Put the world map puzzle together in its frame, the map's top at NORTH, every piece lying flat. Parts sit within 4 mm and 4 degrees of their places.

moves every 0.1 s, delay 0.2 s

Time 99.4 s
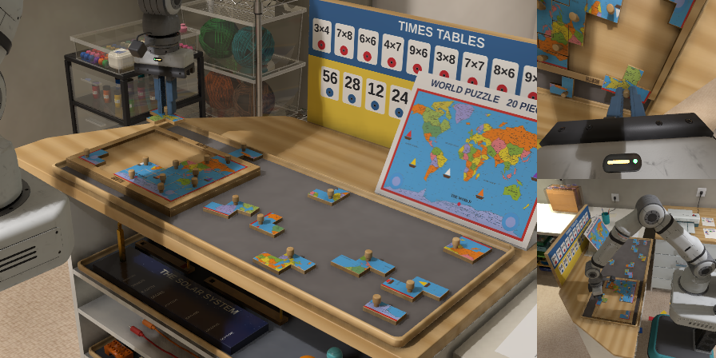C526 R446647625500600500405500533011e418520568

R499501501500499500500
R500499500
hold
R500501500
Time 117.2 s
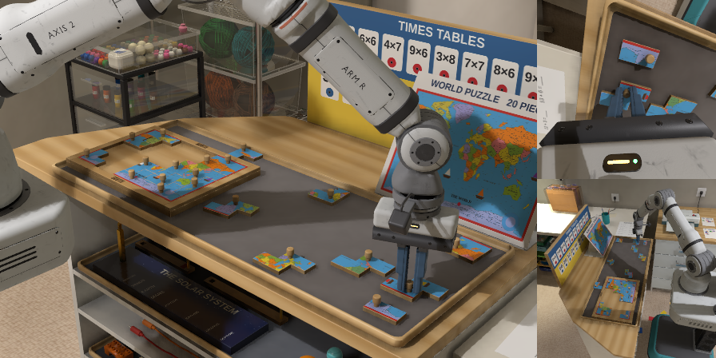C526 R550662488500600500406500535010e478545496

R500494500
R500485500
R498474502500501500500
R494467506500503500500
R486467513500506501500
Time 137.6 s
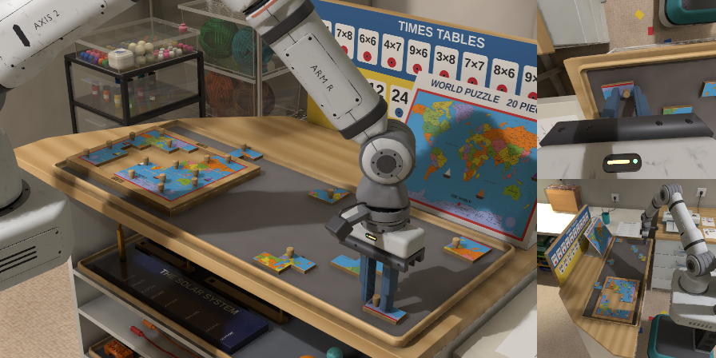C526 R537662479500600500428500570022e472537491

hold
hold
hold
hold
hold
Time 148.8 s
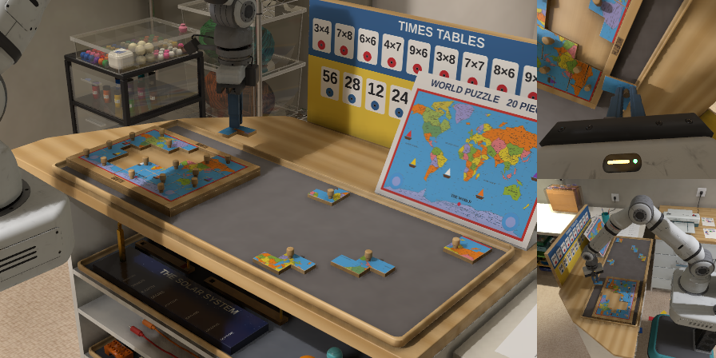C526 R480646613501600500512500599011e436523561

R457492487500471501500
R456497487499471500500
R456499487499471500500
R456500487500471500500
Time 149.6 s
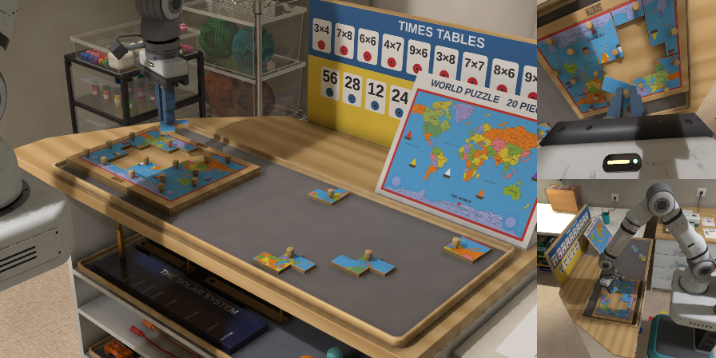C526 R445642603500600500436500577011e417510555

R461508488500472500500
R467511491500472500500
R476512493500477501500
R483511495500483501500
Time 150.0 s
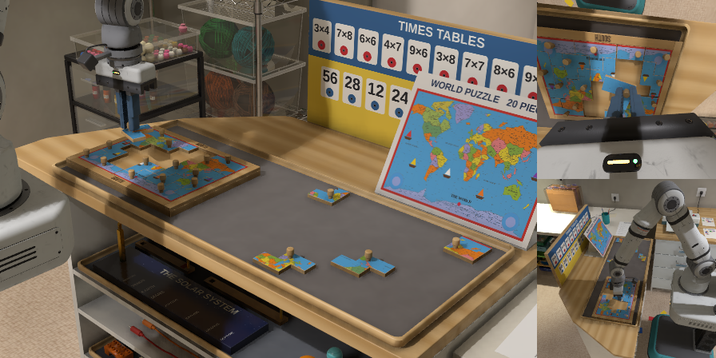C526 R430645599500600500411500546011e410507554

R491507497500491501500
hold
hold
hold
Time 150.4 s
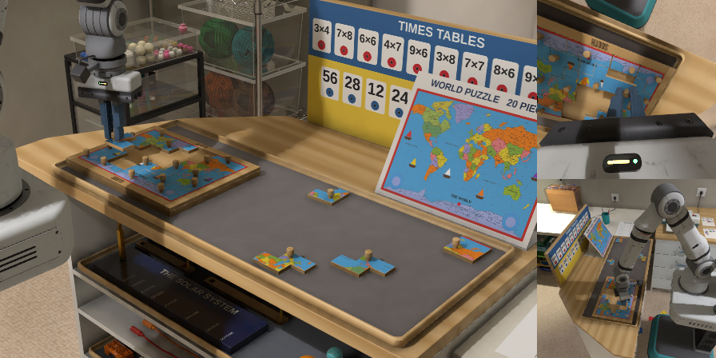C526 R425648597500600500405500531011e409508556

hold
R500509500
R500518500
R500522500
R500519500
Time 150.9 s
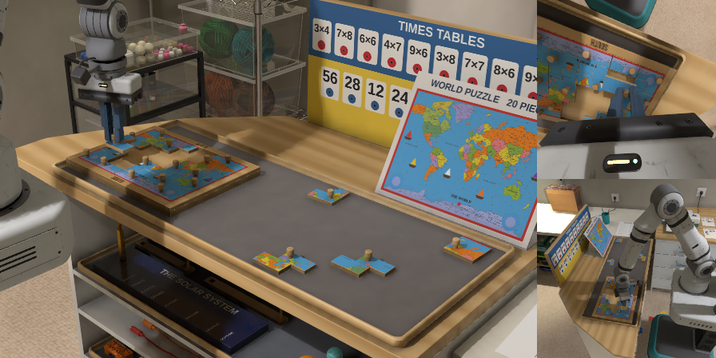C526 R425652597499600500405499531011e410510559

R500514500
R500511500
R499506500
R497502499
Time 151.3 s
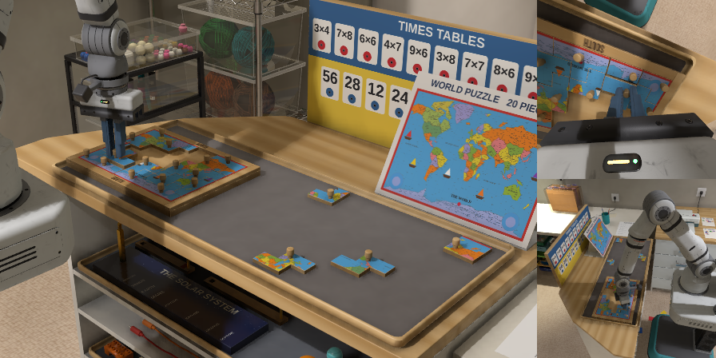C526 R425658598499600500405499531011e412514564

R497500500
R498500500
hold
hold
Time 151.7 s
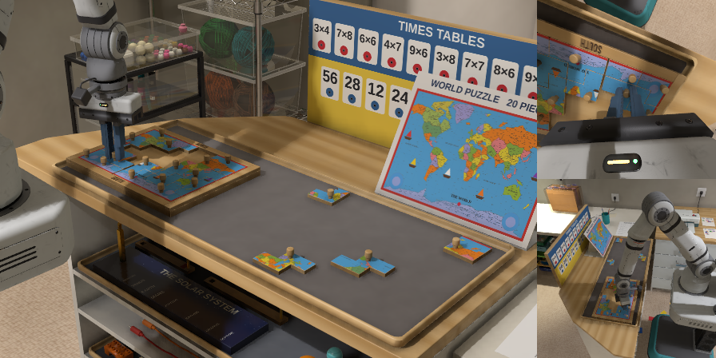C526 R424659597500600500405500531011e412514564

R499500500500500500512
hold
hold
hold
R500495500
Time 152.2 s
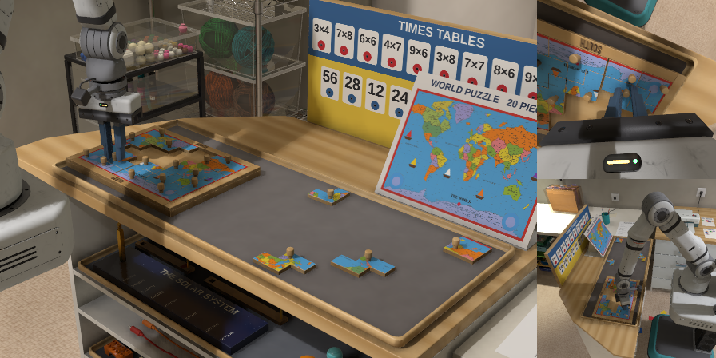C526 R424659597500600500405500531022e411514564

R500486500
R503479498
R507480495
R516485491
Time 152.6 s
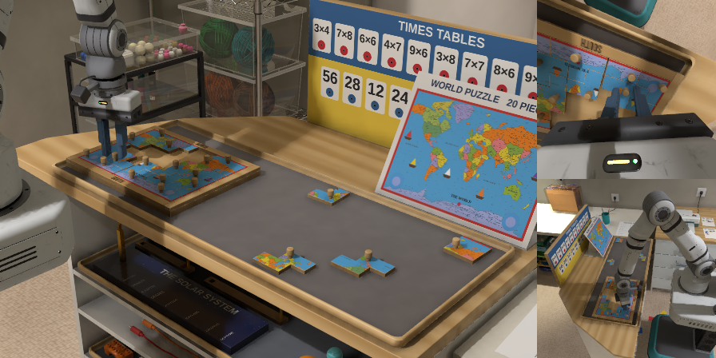C526 R424655597500600500405500531023e410511560

R527491486
R538495480
R547498476499499500500
R552499474
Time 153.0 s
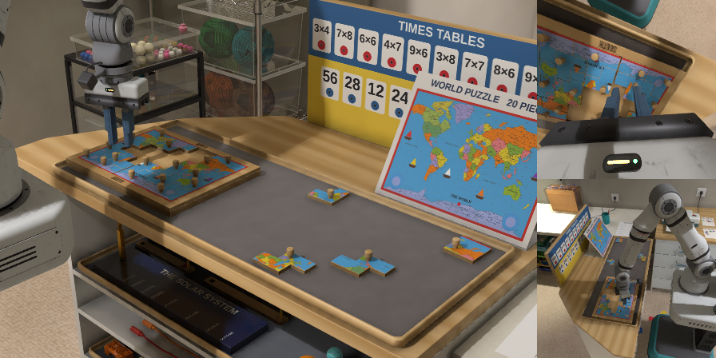C526 R432650593500600500405500531023e415509554

R554500473
R553500472
R553500472
R554500472
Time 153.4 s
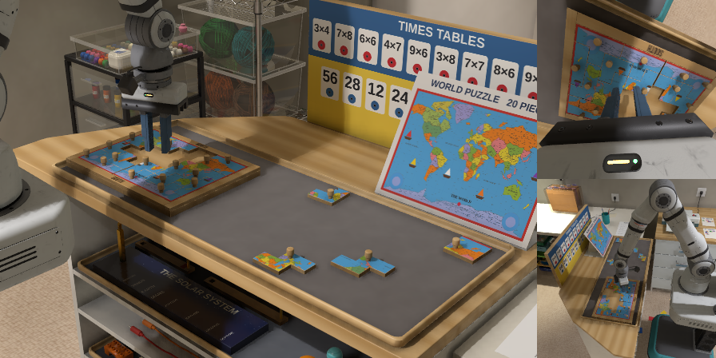C526 R452650582499600500405499531023e426509548

R554500472
R554500472
R554500473500499499500
R555500473
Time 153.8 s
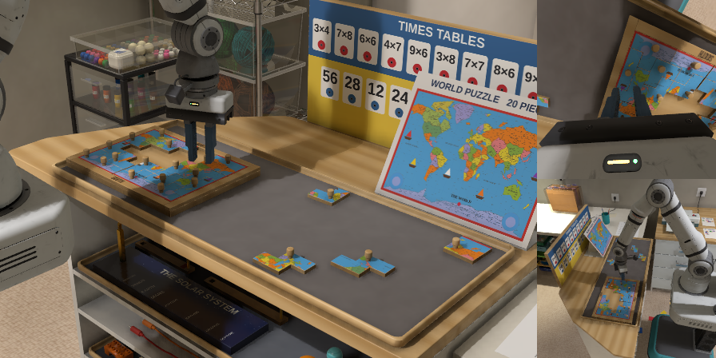C526 R474650571499600500405499530023e437512541

R554500472
R554500472500500500500
R554500472
R554500473
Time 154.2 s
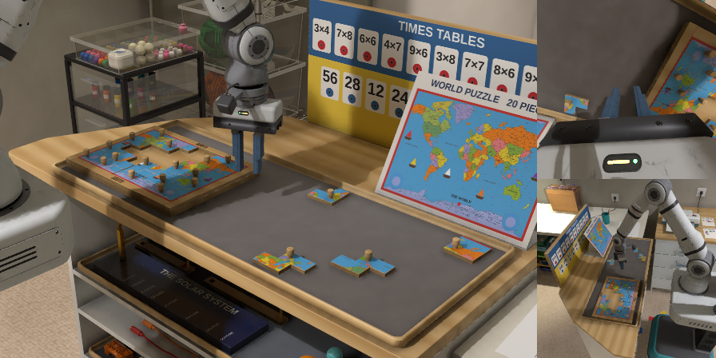C526 R495650560500600500404500530023e448516534

R553500473
R553500473
R553500472
R553500472500499499500
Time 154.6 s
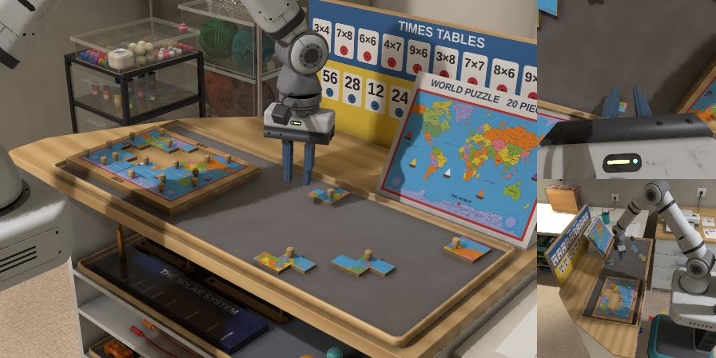C526 R517650549499600500404499530023e459523528

R553500472
R554500473
R554500473
R553501473
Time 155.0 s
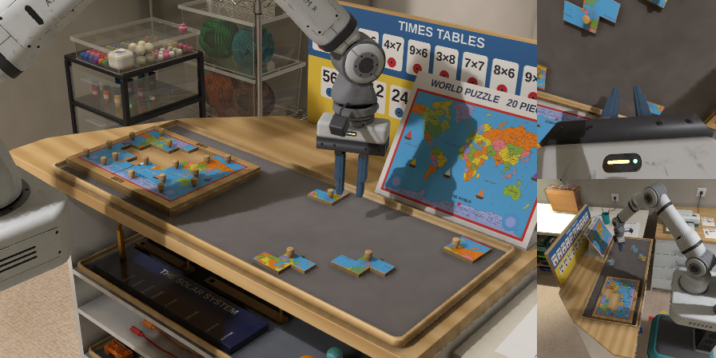C526 R538650537500600500404499529023e469534522

R553502472
R550504474
R545506477
R535507482
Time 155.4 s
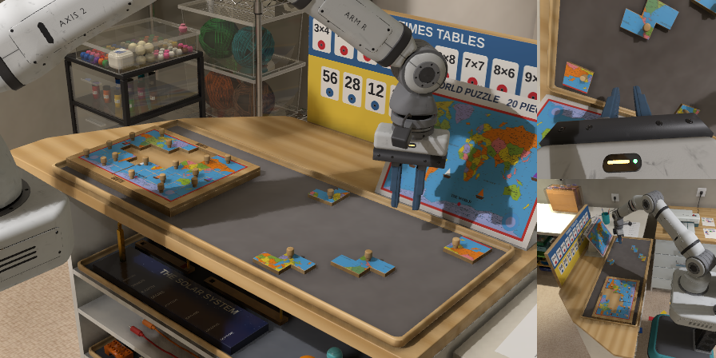C526 R559650526499600500404499529023e480549516

R525507487
R515505492
hold
hold
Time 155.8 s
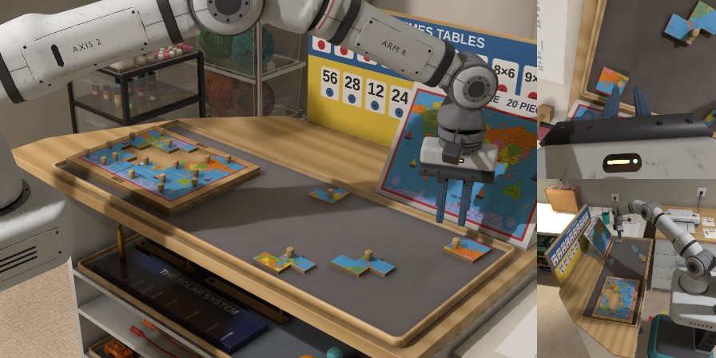C526 R572653519500600500404500529023e486563513

hold
R500500500500499500500
R500500500
R500503500
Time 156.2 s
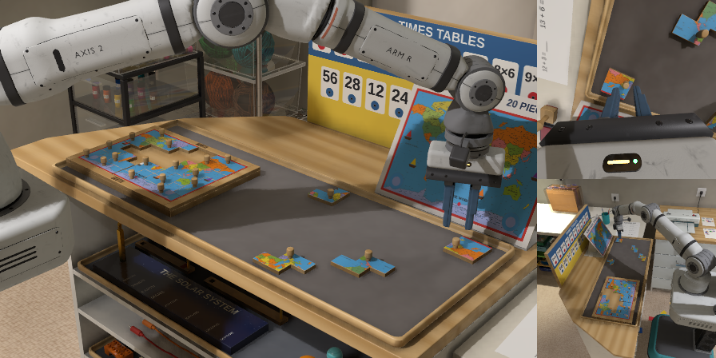C526 R573653518500600500404500529023e486564513

R500507500
R500513499
R500517499
R500518500
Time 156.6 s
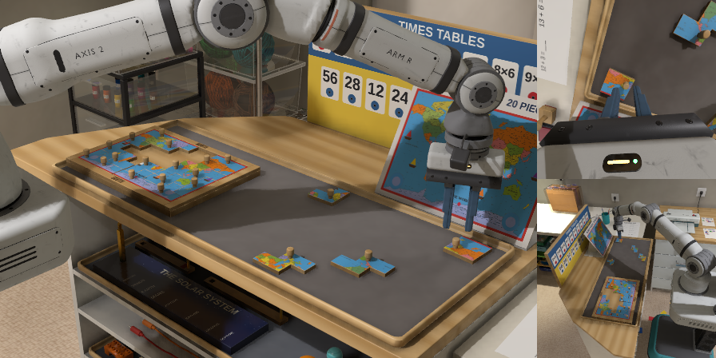C526 R573655518500600500404500528023e486566513

R500515500
R500509500
hold
hold
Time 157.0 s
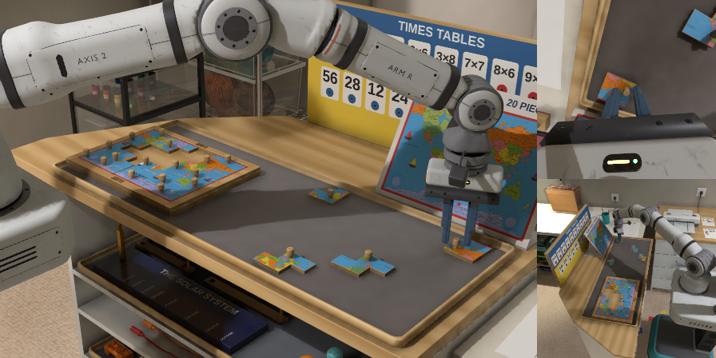C526 R573661518500600500404500528023e487569513

hold
R500500500500500500484
hold
hold
hold
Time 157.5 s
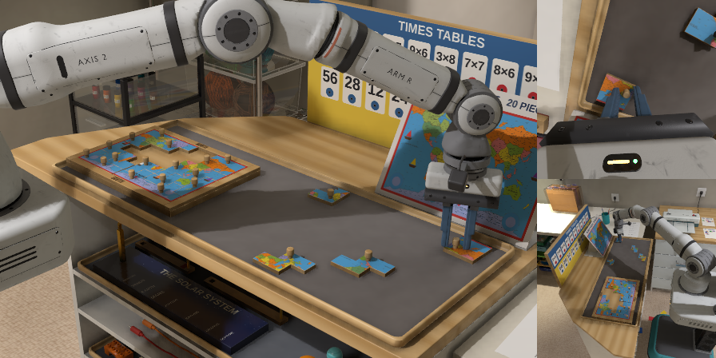C526 R573662518500600500404500528018e487569513

R500499500
hold
R500494500
R500485500
R497474502
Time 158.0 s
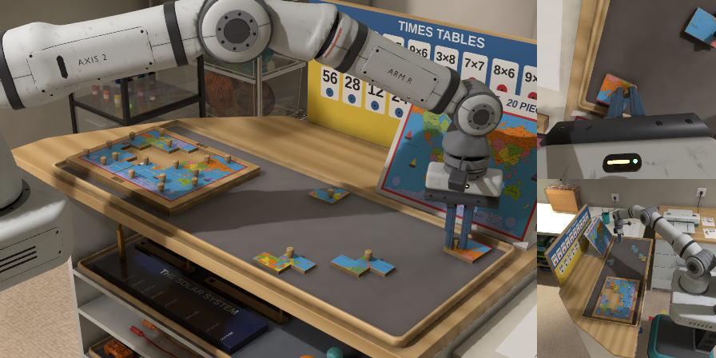C526 R573662518500600500404500528011e487569513

R493468505
R485466511
R476470518
R466476525
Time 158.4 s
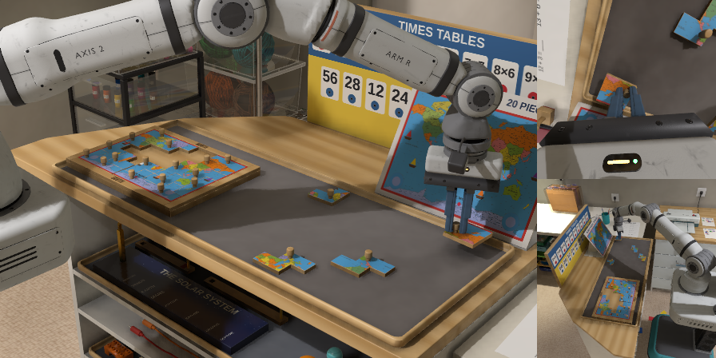C526 R572652520500600500404500528011e484559514

R458482530
R453489533500499500500
R452495535
R452498535500499501500
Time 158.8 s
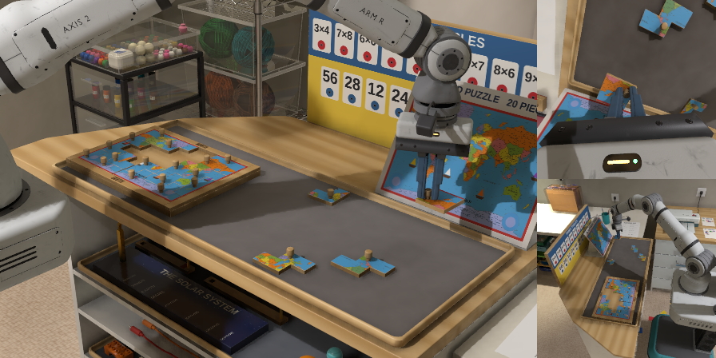C526 R558643530500600500404500528011e474540519

R452499535
R452500535
R452500535500499500500
R452500535
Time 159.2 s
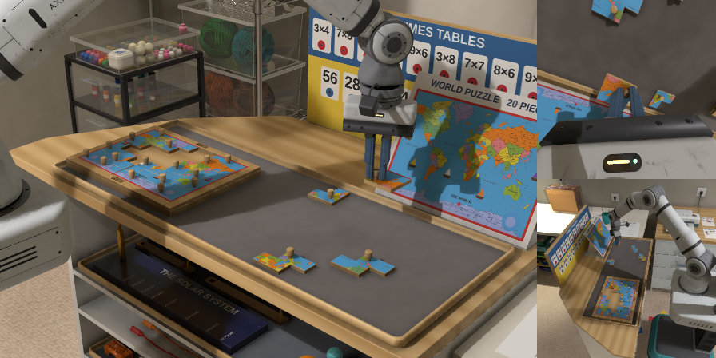C526 R538642544500600500404500527011e464528526

R452499535
R452499535500499501500
R452499535
R452500535
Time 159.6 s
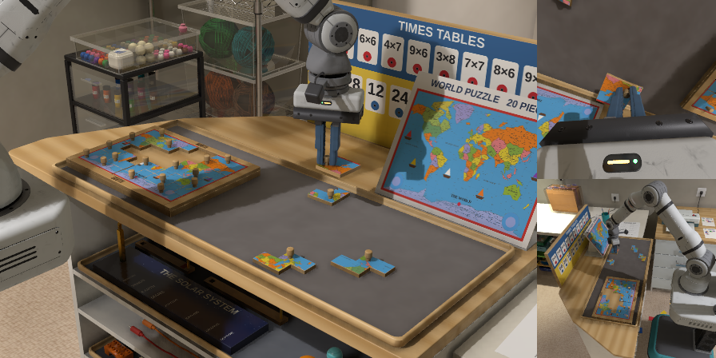C526 R519642559501600500403501526011e454521534

R452500534
R452500534
R452499535500499500500
R452499535
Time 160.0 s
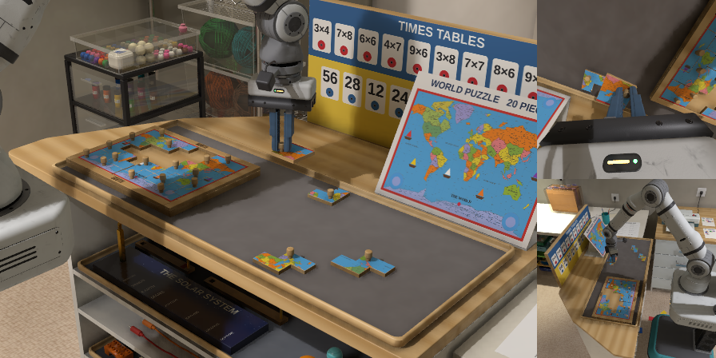C526 R500642573500600499403500525011e444516541

R452500535
R452501534501499501500
R452503535
R455505533
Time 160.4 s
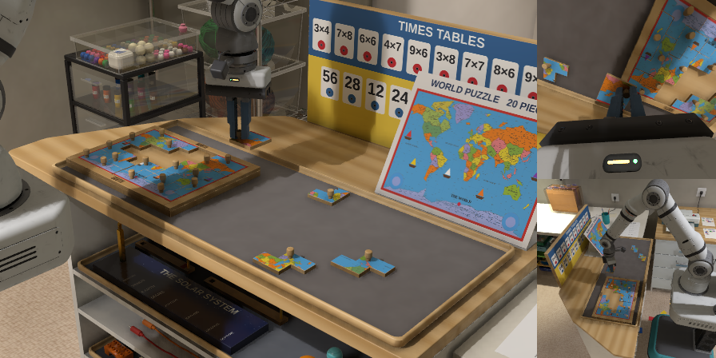C526 R481642587501600499403501524011e434513548

R460509529
R469512523500499500500
R478513516
R487510510
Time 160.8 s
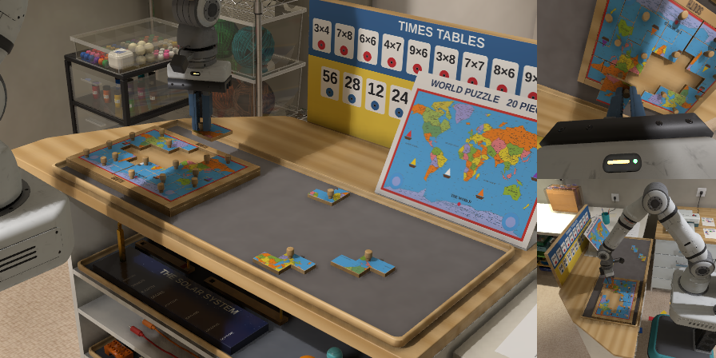C526 R464645600500600500403500524011e427514555

hold
hold
R500499500
hold
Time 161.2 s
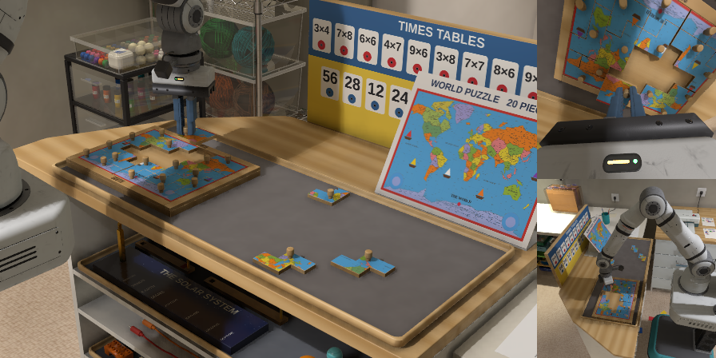C526 R459648603500600500403500523011e426516558

R500500500
R500502500
R500505500
R500506500
R500506500500499500500
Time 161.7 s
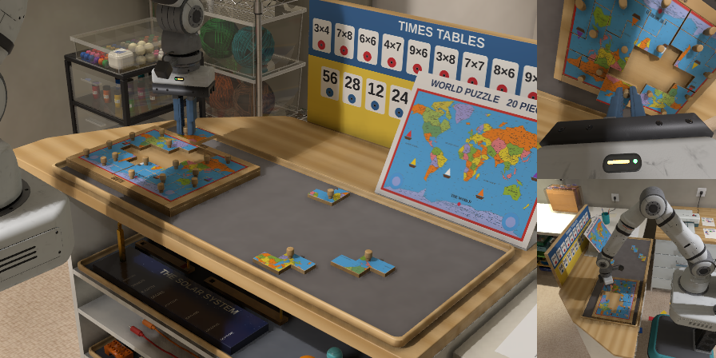C526 R459649603500600500403500523011e427516558

R500506499
R500506500
R500506500
R500506500
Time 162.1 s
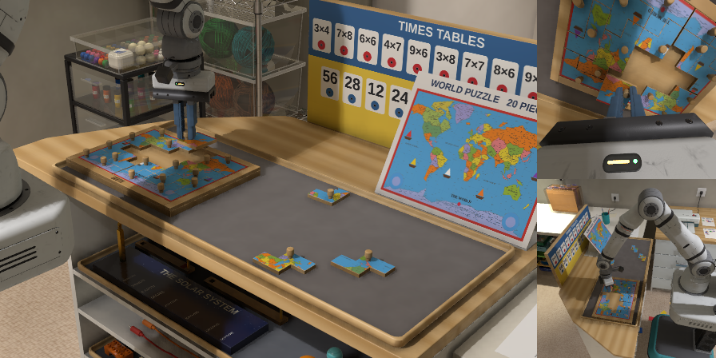C526 R459652603500600500402500522011e428517560

R500506499
R500506500
R500506500
R499506500
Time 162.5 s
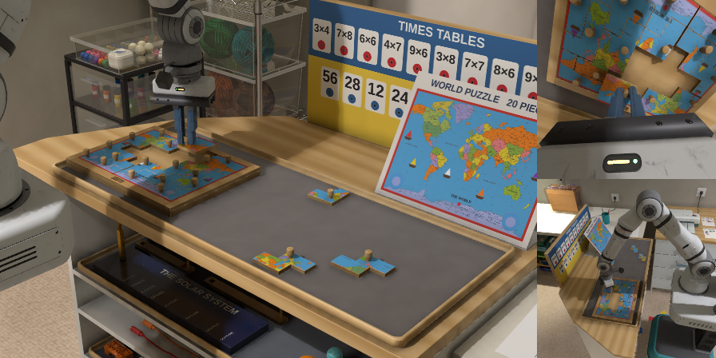C526 R459654603500600500402500522011e429519561

R499505500
R500505500
R500505500
R500505500
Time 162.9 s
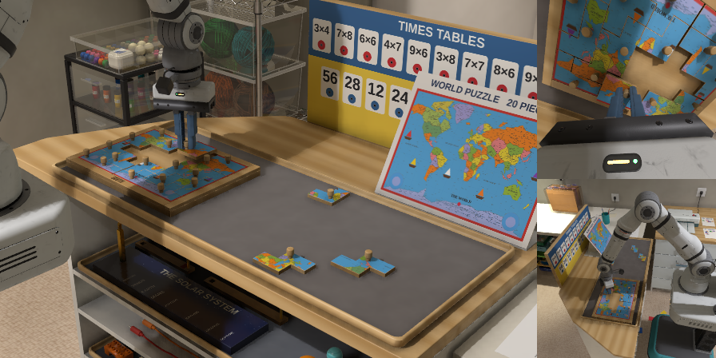C526 R459656603500600500402500522011e429520562

R500504500
R500504500
R501503499
R502501499
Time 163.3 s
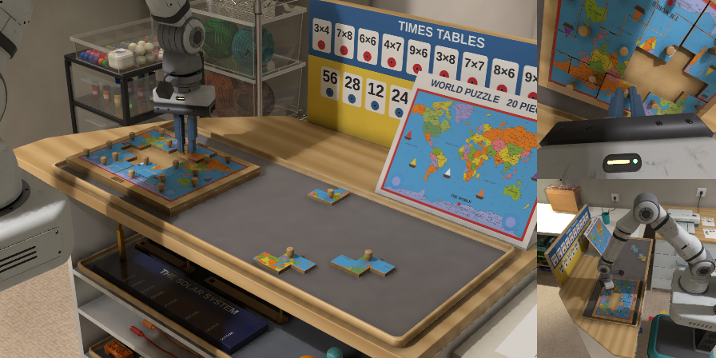C526 R459658604500600500402500522011e430521563

R502500499
hold
R501501500
hold
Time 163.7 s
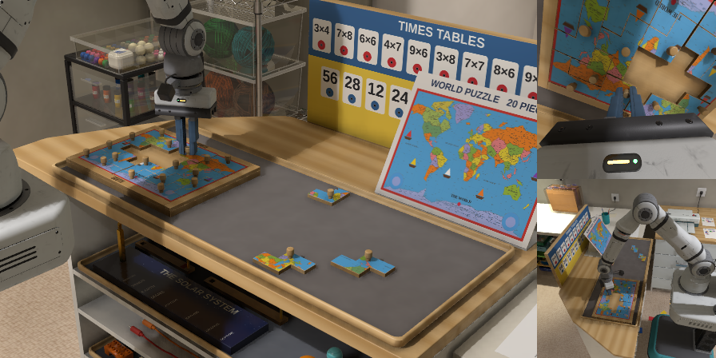C526 R460659603500600500402500522011e431522563

hold
R501500500500500500500
hold
hold
R501500500500500500511
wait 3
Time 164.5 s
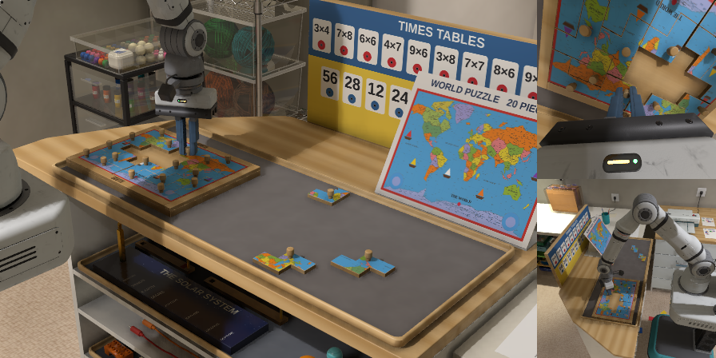C526 R460659603500600500402500522011e431522563

hold
hold
R500499500
R499491500
R500482499
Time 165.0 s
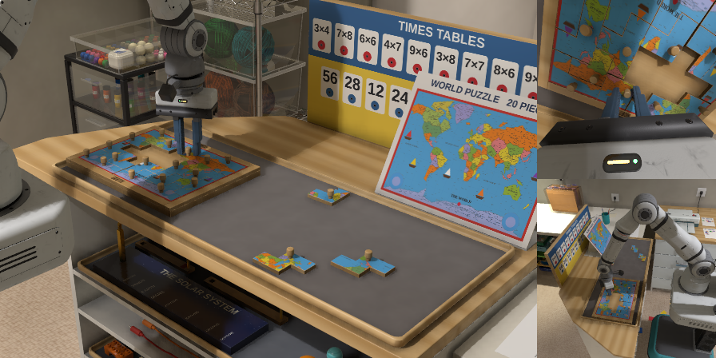C526 R460659603500600500402500522022e431522563

R503478496500498500500
R508481490500497500500
R516487482500494500500
R523492473500492500500
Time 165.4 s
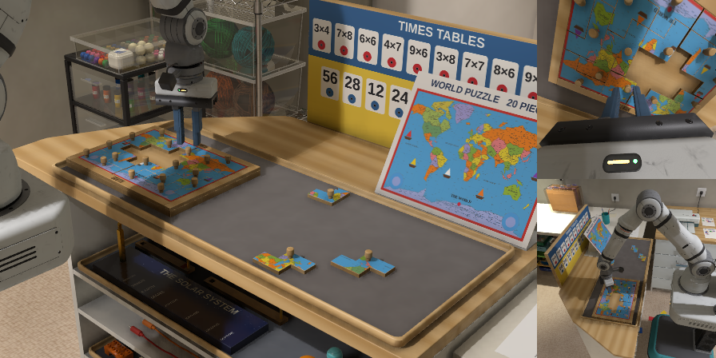C526 R461652602500600500402500519022e429517559

R530496464500490500500
R535499458500489500500
R538500454500489500500
R540500454500489500500
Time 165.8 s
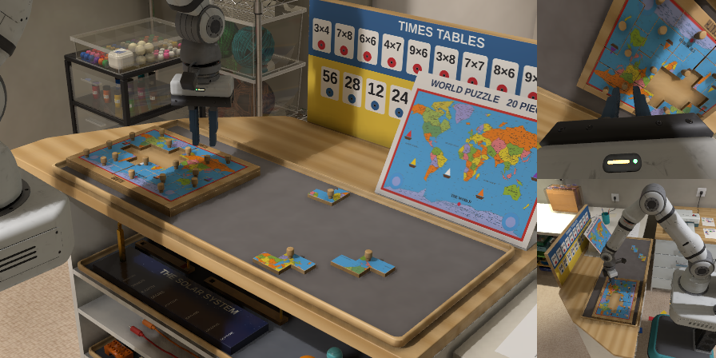C526 R472650588500600500400500507022e435515551

R540500454500489500500
R539500454500489499500
R539499453500489499500
R539499453499489499500
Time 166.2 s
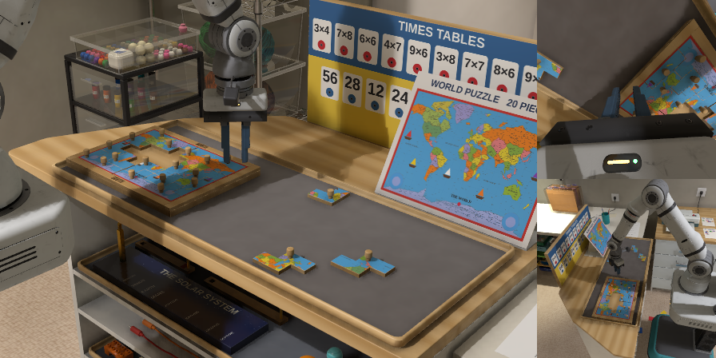C526 R488650570499600501400500491022e443515540

R540500454499489500500
R539501454499489500500
R539500454500489500500
R539499453500489499500
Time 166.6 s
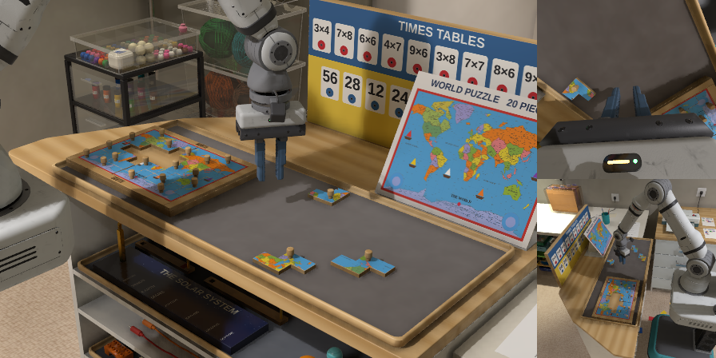C526 R503650551499600500403499476022e451517530

R539500454500489499500
R539500454499488500500
R539501454499489500500
R539501454500489499500
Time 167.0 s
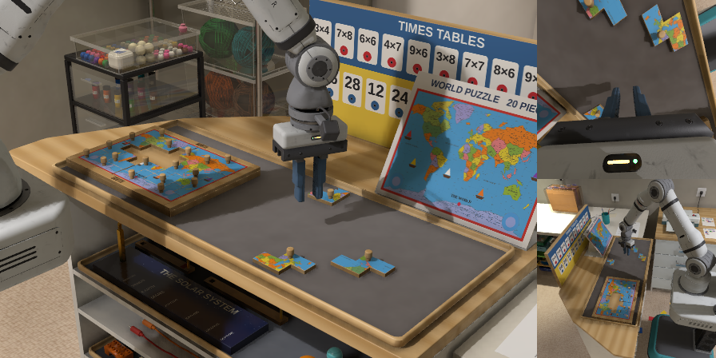C526 R519650532500600500408500461022e459521520

R535504458500489499500
R530505464500489500500
R522506474500491500500
R516505482500493500500
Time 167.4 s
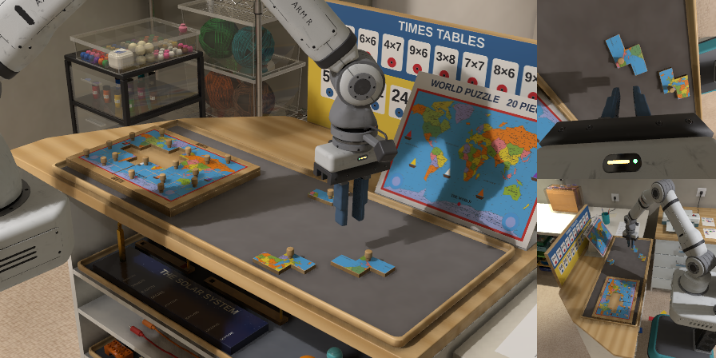C526 R533651515500600500415500447022e467528511

R508503490
hold
hold
hold
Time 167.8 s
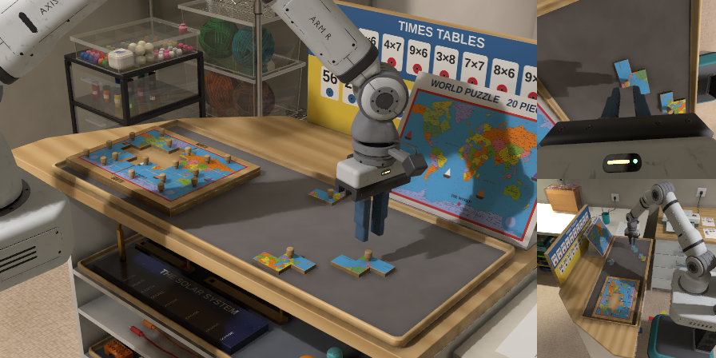C526 R537653510499600500419500442022e469531508

hold
R500506499
R500512498
R500518498
R500519499
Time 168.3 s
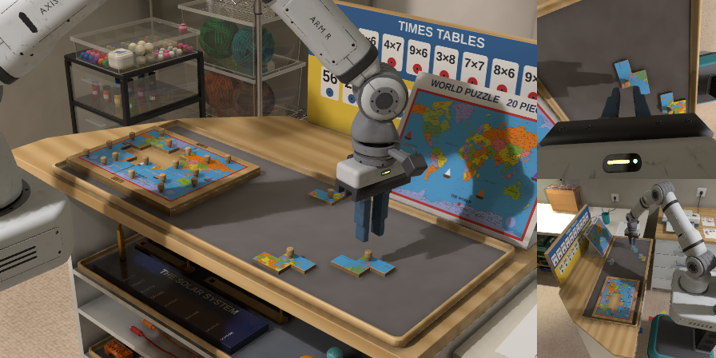C526 R537654510500600500419500442022e470532508

R499516499
R499512499500500499485
R500506500
hold
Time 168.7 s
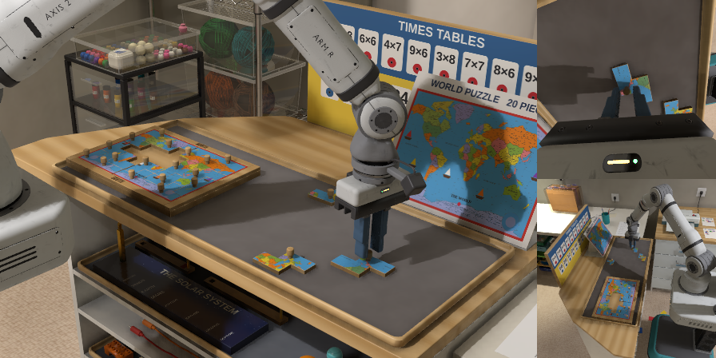C526 R537661509500600500419500442022e473536508

hold
hold
hold
R499498500
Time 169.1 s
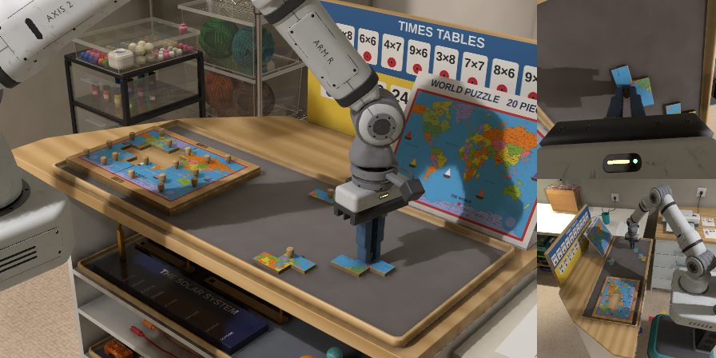C526 R537662509500600500419500442010e473536508

R499490500
R499480500
R497470503500504500500
R492467507500509501500
R485468515500517501500
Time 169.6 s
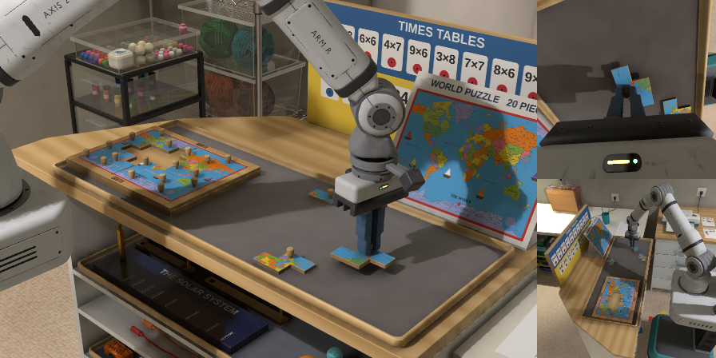C526 R537655510501600500418500443010e470532508

R478473521500523500500
R470480528500528500500
R466486532500530501500
R463493534500530501500
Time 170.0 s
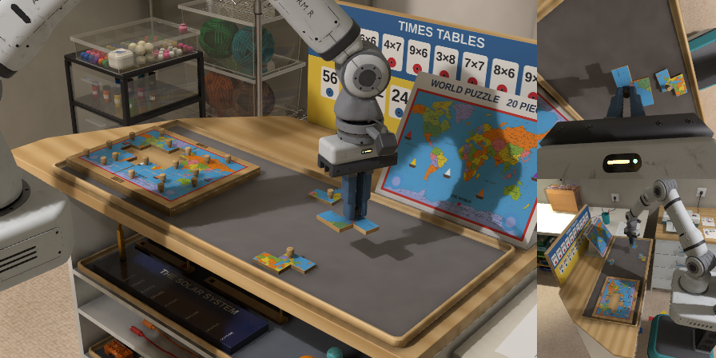C526 R529644517501600500405501470010e461522512

R463497535500530501500
R463499535500531500500
R464499535500531500500
R463500534500531500500
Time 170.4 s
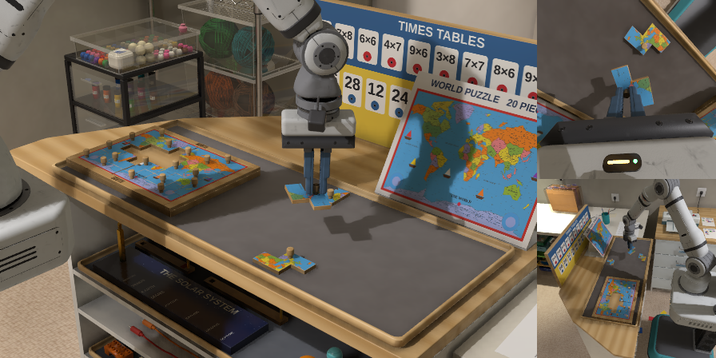C526 R514642532500600500401500512010e452515519

R463500534500530501500
R463500535500530501500
R463500535500531501500
R463500534500531500500
